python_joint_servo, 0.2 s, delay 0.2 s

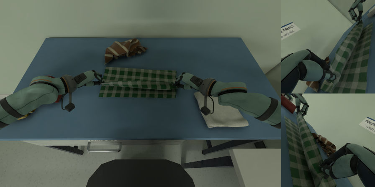R joints 31 68 -40 124 45 -24 31, 480 -152 851, 35 35 -87, 60 62 50, 0, tips 15 41 103, 19 45 106, 4 30 101. L joints 26 65 -31 119 69 -26 5, 490 169 851, 34 -37 -87, -58 65 -50, 0, tips 14 -38 105, 19 -44 106, 3 -38 105. Torso joints 194. Base. Head 0 48. Camera 165 0 1298, 52 0 -86, 0 -100 0
right.servo_j([0.534, 1.182, -0.691, 2.156, 0.779, -0.421, 0.549])
right.gripper.move(0.000)
right.move_thumb(0.015, 0.041, 0.103)
right.move_index(0.019, 0.045, 0.106)
right.move_middle(0.004, 0.030, 0.101)
left.servo_j([0.460, 1.133, -0.550, 2.082, 1.210, -0.447, 0.081])
left.gripper.move(0.000)
left.move_thumb(0.014, -0.038, 0.105)
left.move_index(0.019, -0.044, 0.106)
left.move_middle(0.003, -0.038, 0.105)
torso.move(0.194)
base.move(0.000, 0.000, 0.000)
head.move(0.000, 0.839)

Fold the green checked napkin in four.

right.servo_j([0.507, 1.177, -0.701, 2.202, 0.773, -0.511, 0.585])
right.move_thumb(0.017, 0.065, 0.087)
right.move_index(0.015, 0.020, 0.094)
right.move_middle(0.005, 0.028, 0.099)
left.servo_j([0.416, 1.130, -0.539, 2.129, 1.152, -0.527, 0.168])
left.move_thumb(0.018, -0.073, 0.086)
left.move_index(0.014, -0.020, 0.093)
left.move_middle(0.005, -0.028, 0.099)
